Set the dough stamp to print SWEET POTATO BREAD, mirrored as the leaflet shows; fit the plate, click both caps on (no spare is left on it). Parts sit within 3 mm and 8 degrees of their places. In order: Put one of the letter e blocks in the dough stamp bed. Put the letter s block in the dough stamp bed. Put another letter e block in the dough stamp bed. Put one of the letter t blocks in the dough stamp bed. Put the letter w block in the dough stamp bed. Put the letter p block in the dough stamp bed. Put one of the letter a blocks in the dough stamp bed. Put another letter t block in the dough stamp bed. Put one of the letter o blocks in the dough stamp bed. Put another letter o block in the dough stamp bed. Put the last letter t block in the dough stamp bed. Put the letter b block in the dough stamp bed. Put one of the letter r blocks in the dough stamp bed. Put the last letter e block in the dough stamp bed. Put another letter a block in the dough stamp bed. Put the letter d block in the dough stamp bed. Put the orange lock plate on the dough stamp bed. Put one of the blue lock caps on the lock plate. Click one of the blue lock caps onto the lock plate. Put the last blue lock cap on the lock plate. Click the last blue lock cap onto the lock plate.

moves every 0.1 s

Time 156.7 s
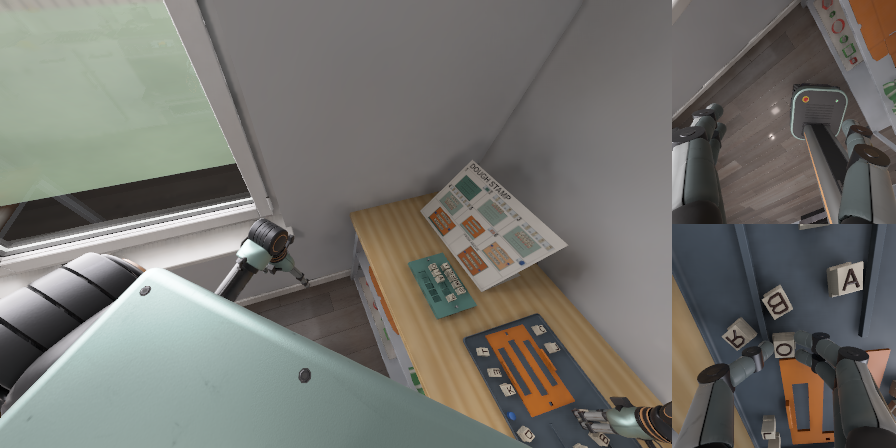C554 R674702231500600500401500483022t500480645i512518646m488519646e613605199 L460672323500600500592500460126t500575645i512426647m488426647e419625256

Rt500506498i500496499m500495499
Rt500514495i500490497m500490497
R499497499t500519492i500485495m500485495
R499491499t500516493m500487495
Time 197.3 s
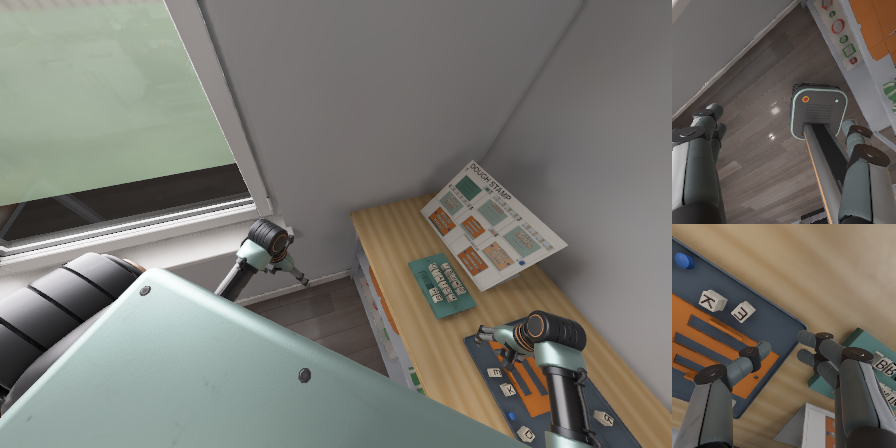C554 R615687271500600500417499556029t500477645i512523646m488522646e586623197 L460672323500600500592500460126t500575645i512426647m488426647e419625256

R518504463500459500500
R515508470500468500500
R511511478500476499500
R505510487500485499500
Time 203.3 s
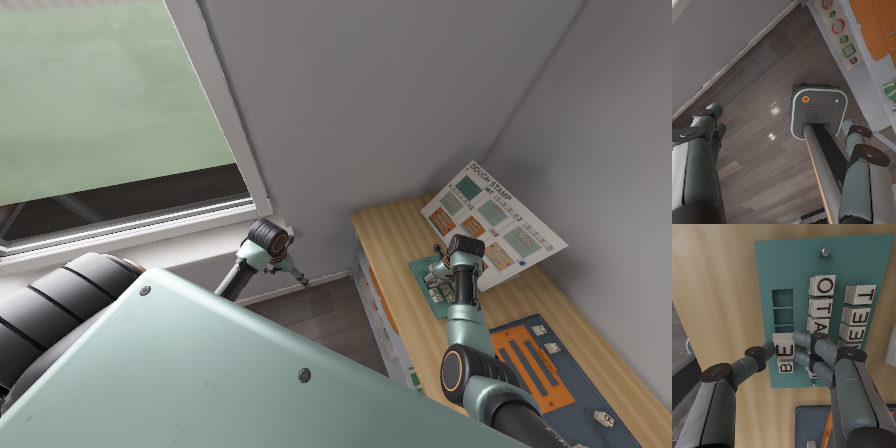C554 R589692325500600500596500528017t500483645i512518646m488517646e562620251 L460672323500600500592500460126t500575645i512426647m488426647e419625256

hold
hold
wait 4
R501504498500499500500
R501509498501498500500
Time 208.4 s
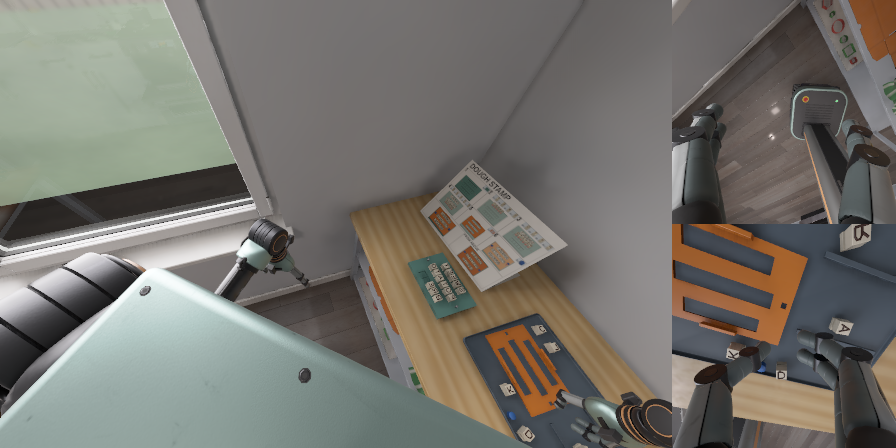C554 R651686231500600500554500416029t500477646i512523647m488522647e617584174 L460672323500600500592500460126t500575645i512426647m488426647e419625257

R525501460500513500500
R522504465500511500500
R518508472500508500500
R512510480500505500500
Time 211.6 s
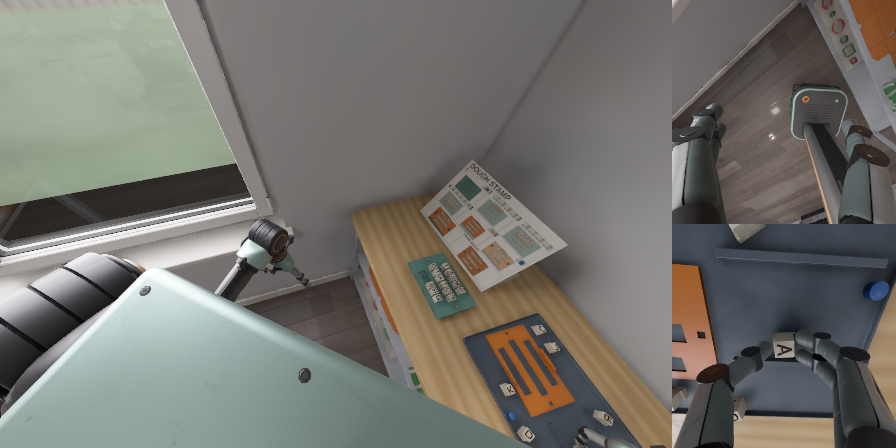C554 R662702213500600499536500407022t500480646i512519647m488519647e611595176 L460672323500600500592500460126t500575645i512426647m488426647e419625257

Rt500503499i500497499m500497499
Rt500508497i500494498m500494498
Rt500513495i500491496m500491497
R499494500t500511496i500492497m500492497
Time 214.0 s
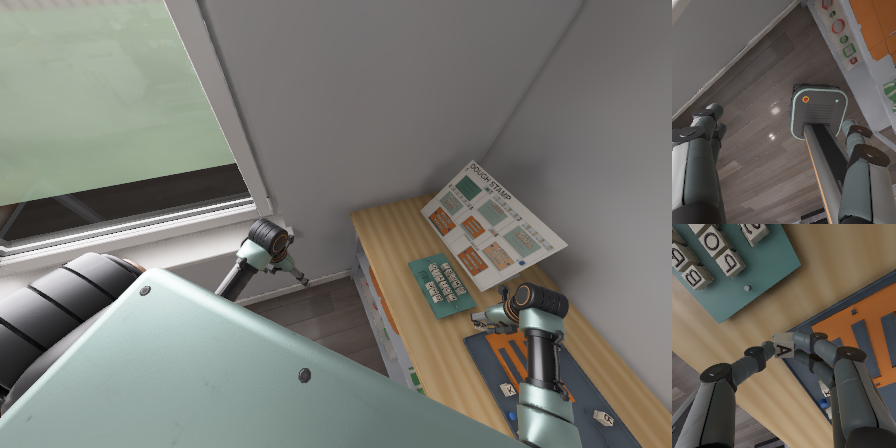C554 R614686290500600499598500479017t500483645i512517646m488517646e582626216 L460672323500600500592500460126t500575645i512426647m488426647e419625256

R471499544501483499500
R471499544500483500500
R470499544500484500500
R470499544500485500500
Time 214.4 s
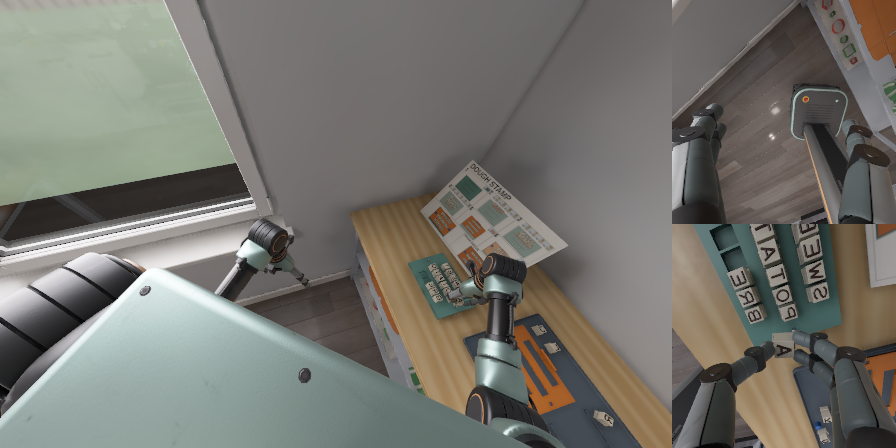C554 R602686309500600499600500504017t500483645i512517646m488517646e570626234 L460672323500600500592500460126t500575645i512426647m488426647e419625256

R471499543500486500500
R474500540501487500500
R476502535501489500500t500508497i500493498m500494498
R480505529501492500500
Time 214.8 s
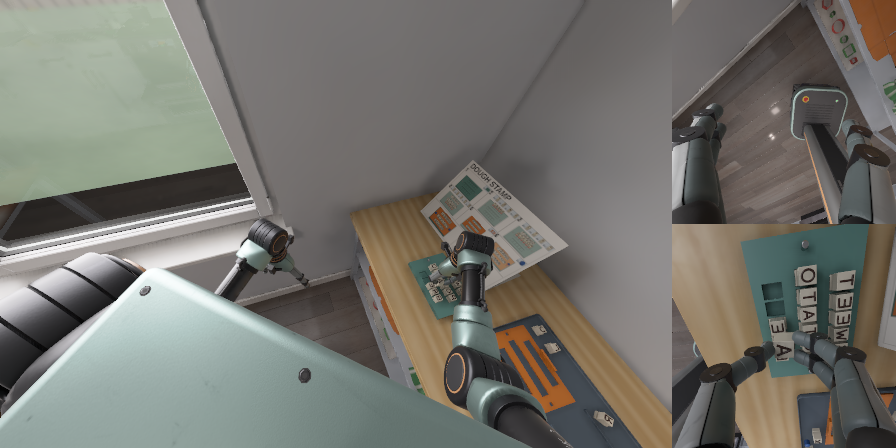C554 R591687326500600499598500522017t500482645i512517646m488517646e564621250 L460672323500600500592500460126t500575645i512426647m488426647e419625256

R485508522501494500500
R491509514500496500500
R495508507500497500500
R498506502
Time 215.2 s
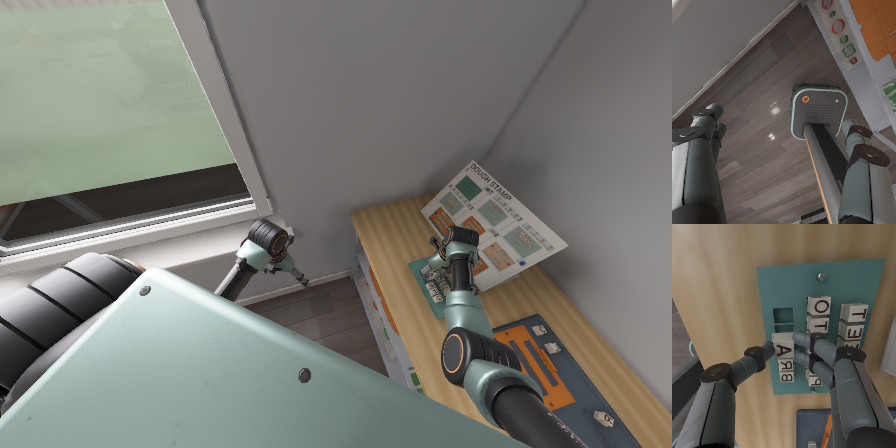C554 R587691331501600499596500527017t500482645i512517646m488517646e563616257 L460672323500600500592500460126t500575645i512426647m488426647e419625256

hold
hold
hold
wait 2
R502500499
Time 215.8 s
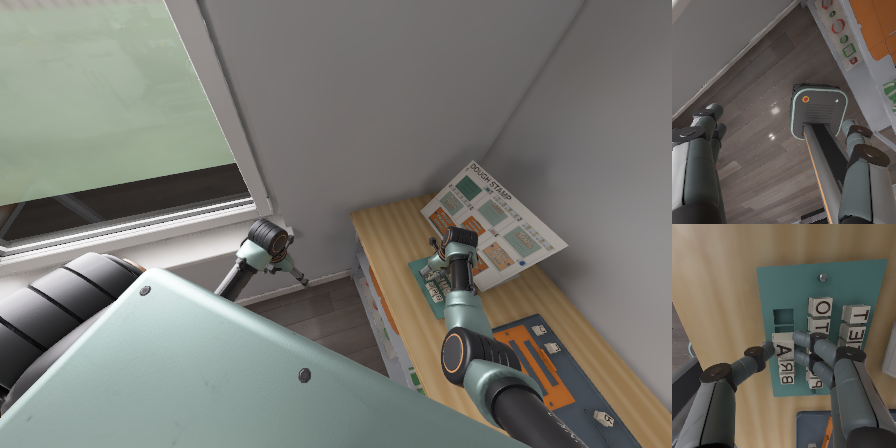C554 R587692331501600499596500527017t500482645i512517646m488517646e563616258 L460672323500600500592500460126t500575645i512426647m488426647e419625256

hold
hold
hold
R500503498501500500500
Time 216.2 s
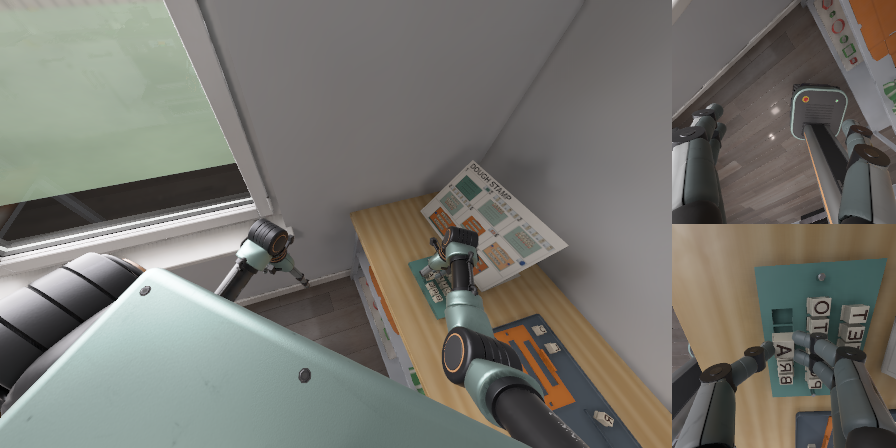C554 R588692331501600499596500527017t500482645i512517646m488517646e563616258 L460672323500600500592500460126t500575645i512426647m488426647e419625256

R500508498501499500500
R500513498
R500513499501499499500
R500511499
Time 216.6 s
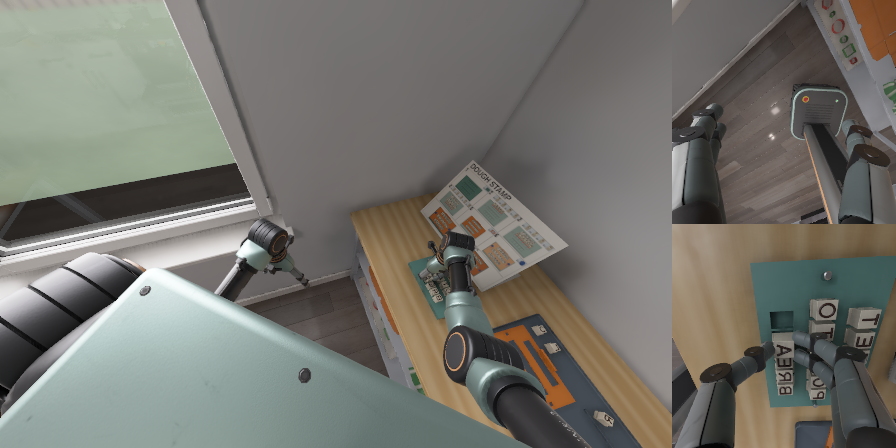C554 R588698331501600501596499528017t500482645i512517646m488517646e564616258 L460672323500600500592500460126t500575645i512426647m488426647e419625256

R499508499
R500505499
R500504498
hold
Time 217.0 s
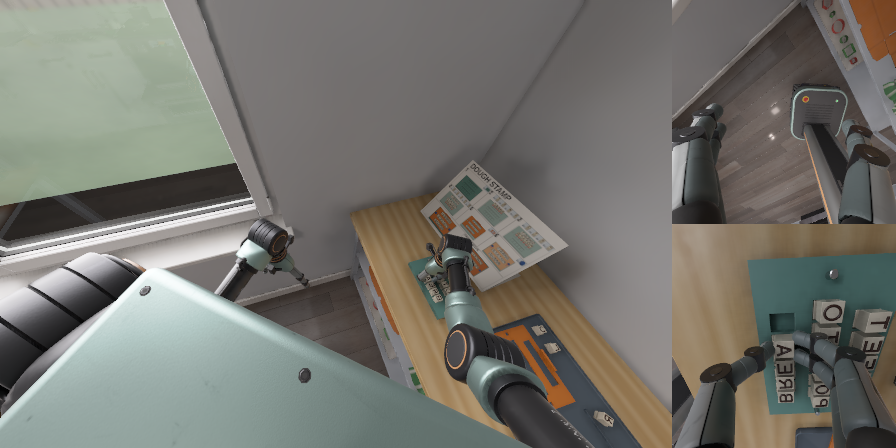C554 R588700331501600501596498528017t500482645i512517647m488517646e565615259 L460672323500600500592500460126t500575645i512426647m488426647e419625256

hold
hold
R500499499t500504499i500497499m500497499
Rt500501500i500499500m500499500
Rt500498500i500502500m500502500
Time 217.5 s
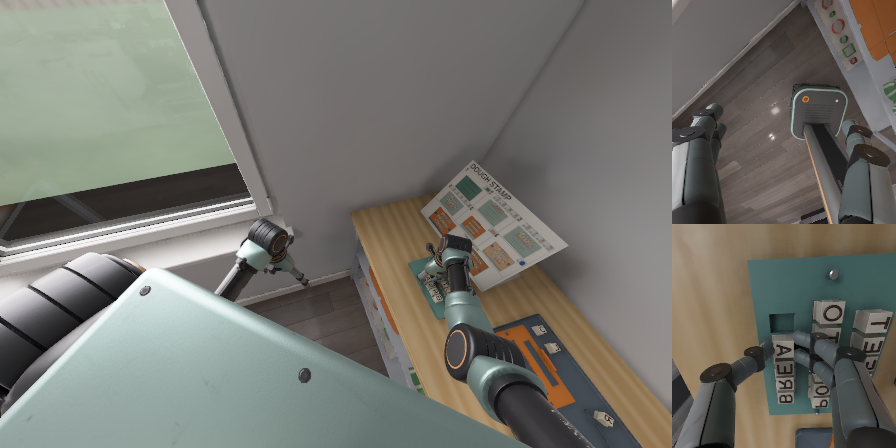C554 R588700331501600501596498528019t500482645i512518647m488518646e565615259 L460672323500600500592500460126t500575645i512426647m488426647e419625256

Rt500497500i500503500m500503500
Rt500496500i500504500m500504500
hold
hold
hold
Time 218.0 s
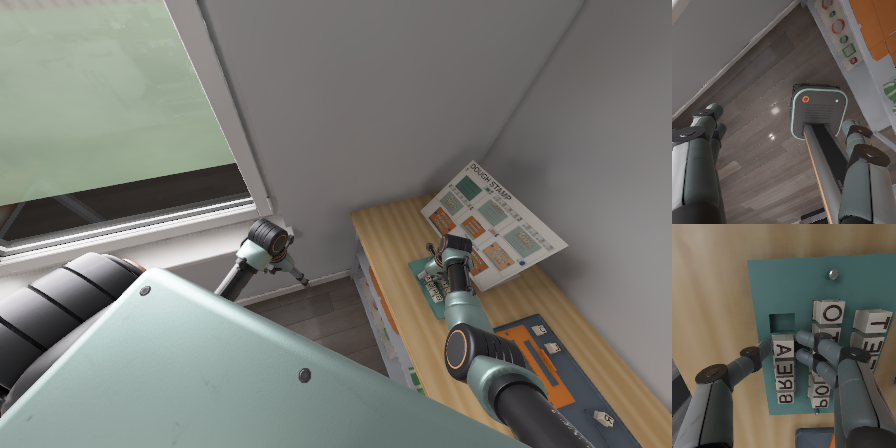C554 R588700331501600501596498528027t500477646i512522647m488521647e565615259 L460672323500600500592500460126t500575645i512426647m488426647e419625256

R500495499t500499500i500501500m500501500
R500488499
R502478494500495500500
R505469485500486500500
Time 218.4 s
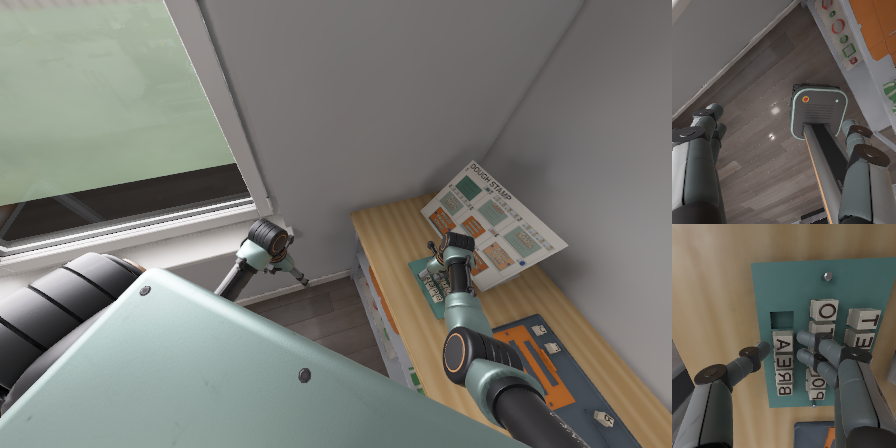C554 R588697331501600501596498529028t500477646i512522647m488522647e563617257 L460672323500600500592500460126t500575645i512426647m488426647e419625256

R510470472500476500500
R515480459500469500500
R519489450499463501500
R521496447499459500500
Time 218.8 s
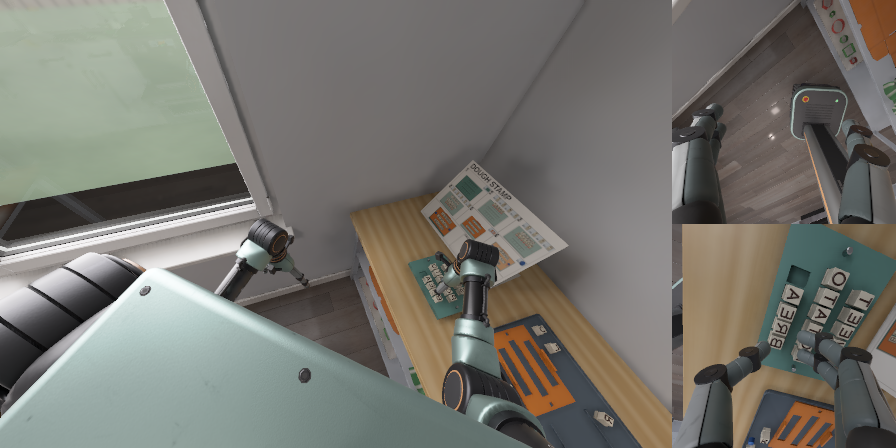C554 R594686316501600501574499567029t500477646i512522647m488522647e563625241 L460672323500600500592500460126t500575645i512426647m488426647e419625256

R521499448499456500500
R520500449499455500500
R519500451499454500500
R518500452500454500500
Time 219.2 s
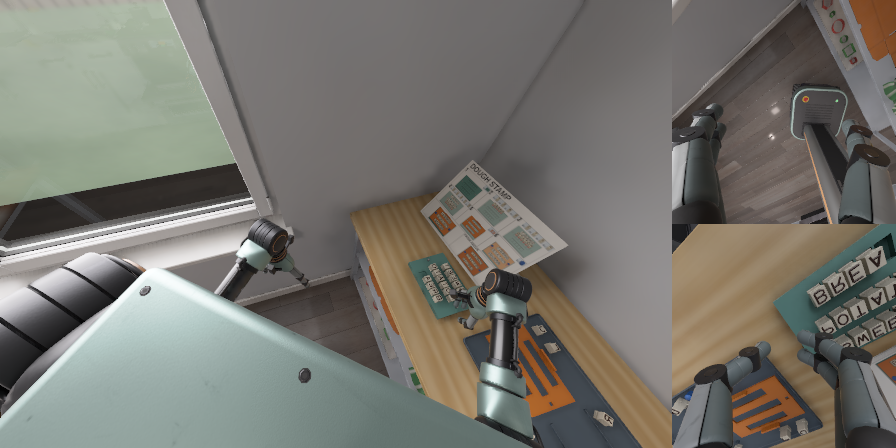C554 R602686295500600501518499598029t500477646i512522647m488522647e569629221 L460672323500600500592500460126t500575645i512426647m488426647e419625256

R518500453500454500500
R517500454499454500500
R517499454499454500500
R518499454500454500500
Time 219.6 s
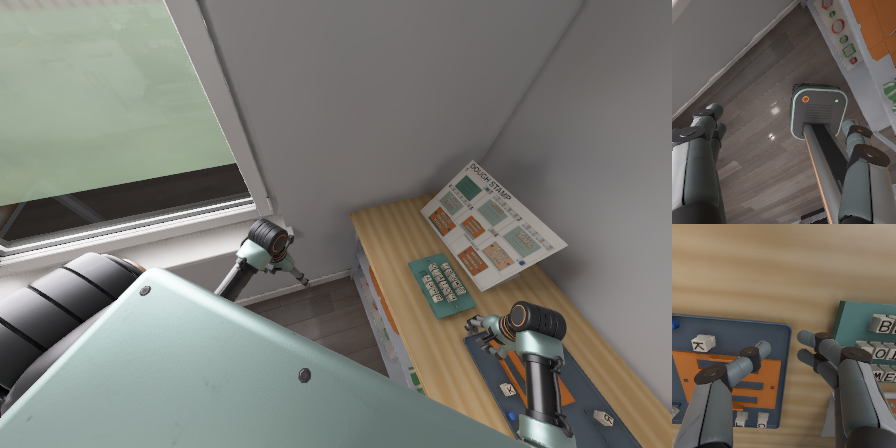C554 R609686275500600500453500588029t500477646i512522647m488522647e579626201 L460672323500600500592500460126t500575645i512426647m488426647e419625256

R518499453500453500500
R518500452500453500500
R518500452500454500500
R519499450499455500500
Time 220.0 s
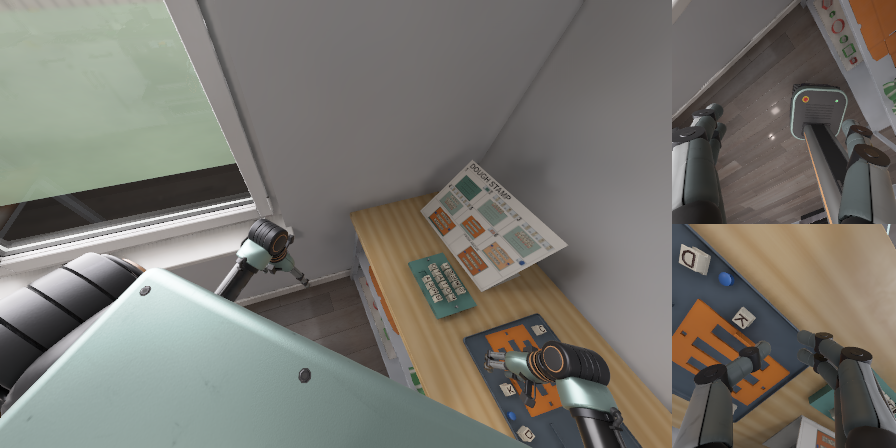C554 R616686256500600501408500540029t500477646i512522647m488522647e594613181 L460672323500600500592500460126t500575645i512426647m488426647e419625257

R519499449500455500500
R518499450500458500500
R517501452500462500500
R516503457500468500500
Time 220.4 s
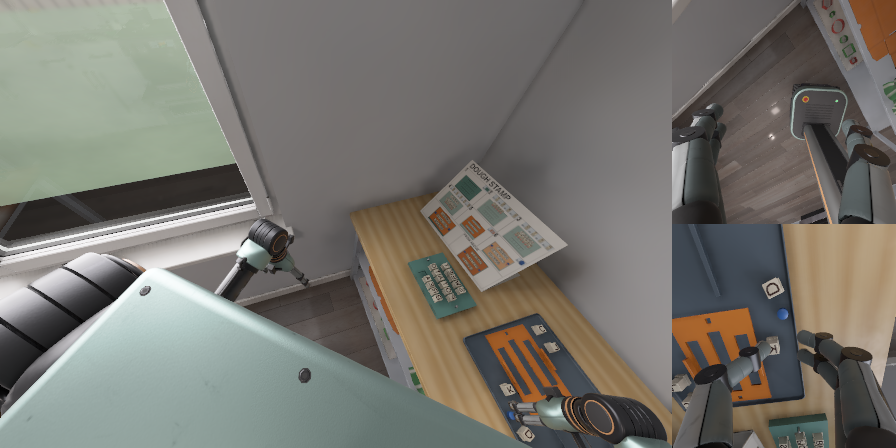C554 R624687235500600500402500479029t500477646i512522647m488522647e610588168 L460672324500600500592500460126t500575645i512426647m488426647e419625257

R513506465500475500500
R510509474500482500500
R506510482500488500500
R503509490500492500500
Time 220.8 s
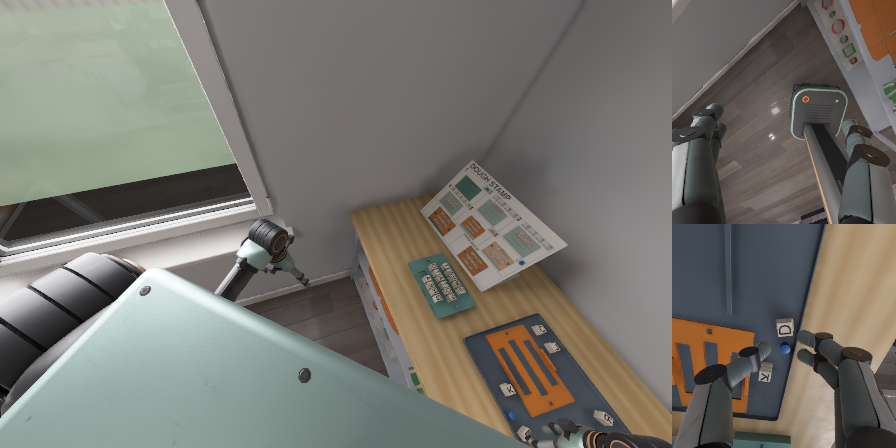C554 R629690223500600500412500452029t500477646i512522647m488522647e616577167 L460672323500600500592500460126t500575645i512426647m488426647e419625257

R500507496
hold
R499500500
hold
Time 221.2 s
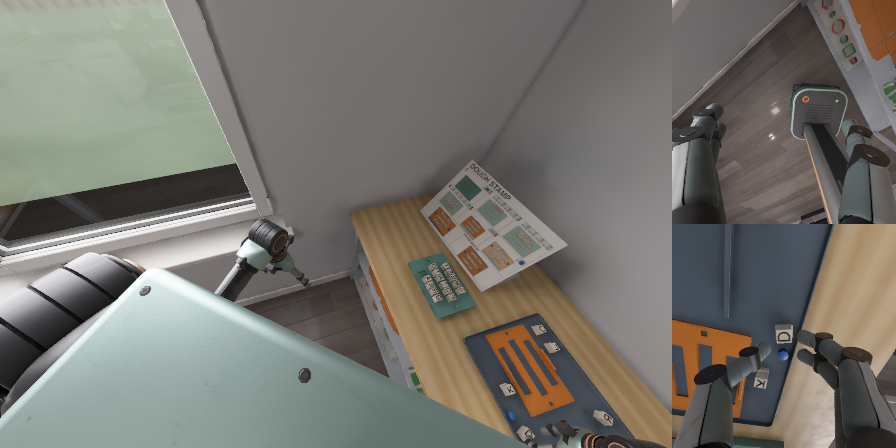C554 R629692222500600500414500449029t500477646i512522647m488522647e614580166 L460672324500600500592500460126t500575645i512426647m488426647e419625257

hold
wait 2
R498499500
hold
hold
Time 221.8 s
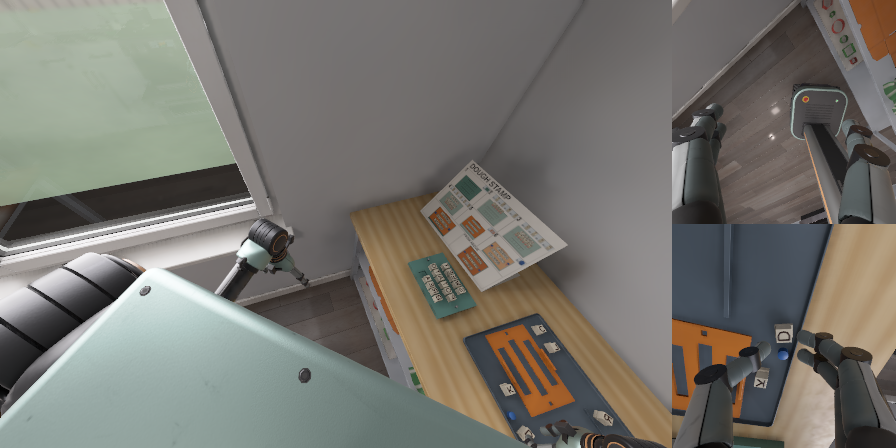C554 R629692222500600500414500449029t500477646i512522647m488522647e613580166 L460672323500600500592500460126t500575645i512426647m488426647e419625257

hold
R499503500
R499508500500499500500
R499513500
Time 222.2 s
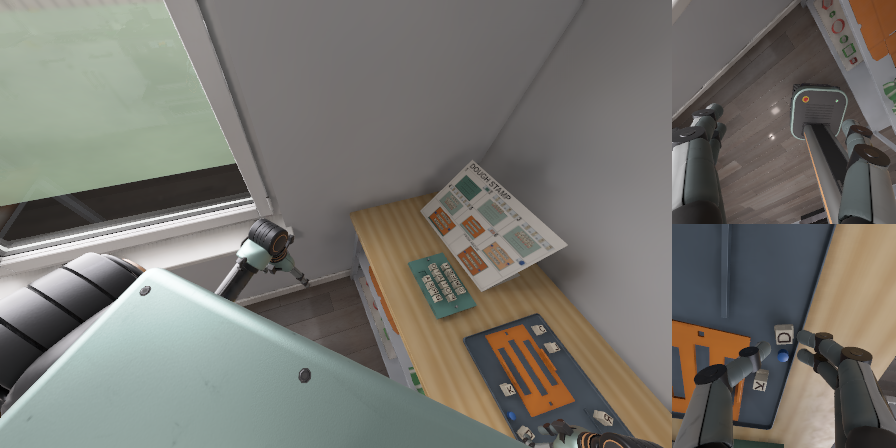C554 R629695222500600500414500449029t500477646i512522647m488522647e611583165 L460672323500600500592500460126t500575645i512426647m488426647e419625257

R499516500
R499515500
R499512500
R499508500
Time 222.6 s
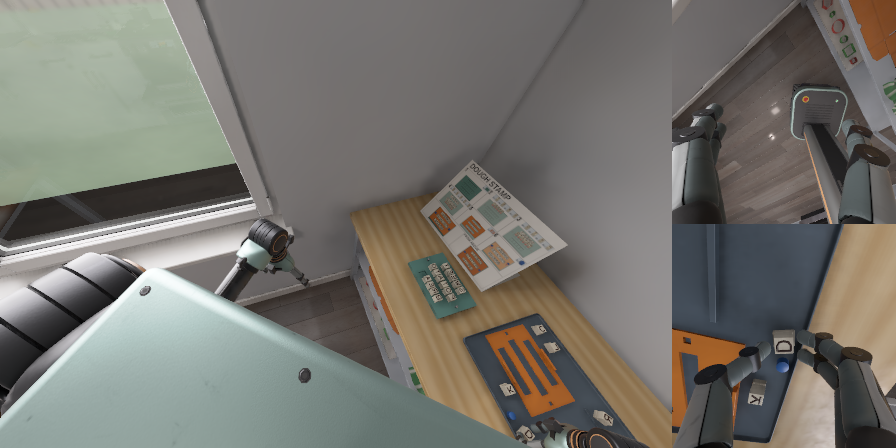C554 R629701223500600500414500448029t500477646i512522647m488522647e604593165 L460672323500600500592500460126t500575645i512426647m488426647e419625257

R500504499
hold
R499500500
hold
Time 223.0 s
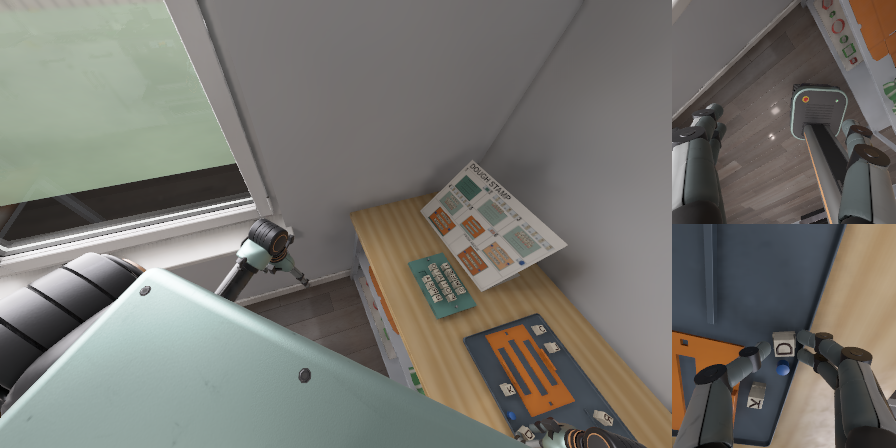C554 R629702223500600500414500448029t500477646i512522647m488522647e603594166 L460672323500600500592500460126t500575645i512426647m488426647e419625257

hold
R500499499
R500499498
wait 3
Rt500505500i500494500m500495500
